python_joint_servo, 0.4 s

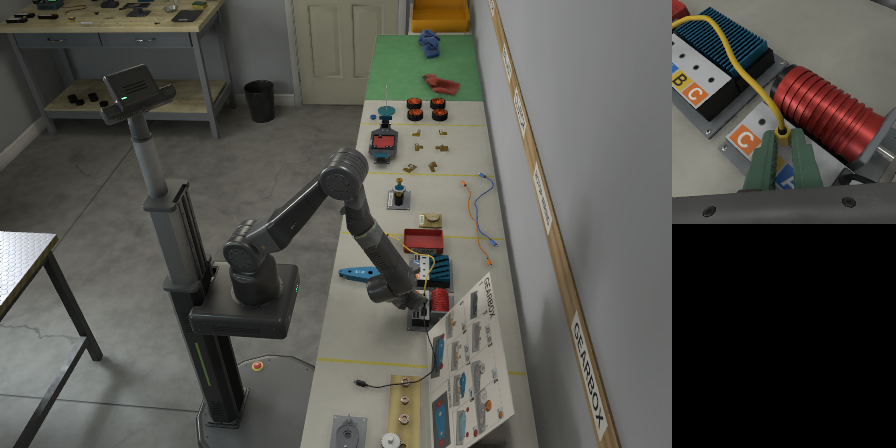R joints 11 52 95 87 37 -131, 573 31 56, 51 51 -69, 70 -71 0, 12. Torso joints 532. Base. Camera 526 -1192 1350, -13 77 -63, 99 13 -5
arm.servo_j([0.193, 0.906, 1.663, 1.512, 0.639, -2.292])
arm.gripper.move(0.012)
torso.move(0.532)
base.move(0.000, 0.000, 0.000)

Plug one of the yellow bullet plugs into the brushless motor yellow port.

arm.servo_j([0.190, 0.907, 1.662, 1.508, 0.635, -2.287])
arm.gripper.move(0.027)
